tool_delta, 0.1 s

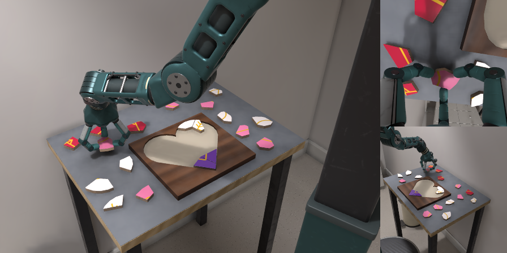R -241 702 838, 0 100 0, 26 0 -96, 43, tips 0 -29 136, 26 15 136, -27 16 137. Base. Camera 731, 0 61 80, 100 0 0

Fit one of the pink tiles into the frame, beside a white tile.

R508501487500500520486t500503498i492495495m507496496 B500500500
